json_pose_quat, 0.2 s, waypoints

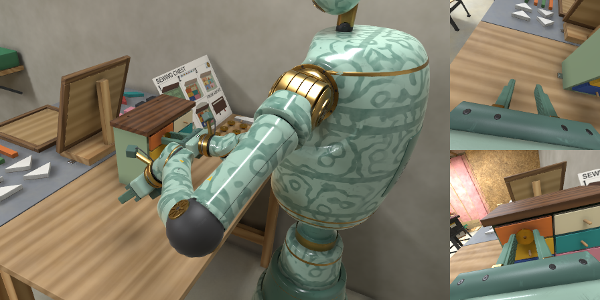R 480 101 182, 99 8 -11, 9 -100 1, 34. L 434 329 126, 71 6 -70, 8 -100 0, 41. Base. Camera -162 887 716, 43 -76 -49, -86 -51 5
{"right": {"position": [0.480, 0.101, 0.182], "rotation": [0.026, -0.743, -0.034, -0.667], "gripper": 0.034}, "left": {"position": [0.434, 0.329, 0.126], "rotation": [0.016, -0.922, -0.037, -0.384], "gripper": 0.041}, "base": [0.000, 0.000, 0.000]}

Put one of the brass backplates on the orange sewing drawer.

{"right": {"position": [0.484, 0.102, 0.182], "gripper": 0.000}, "left": {"position": [0.434, 0.329, 0.125]}}
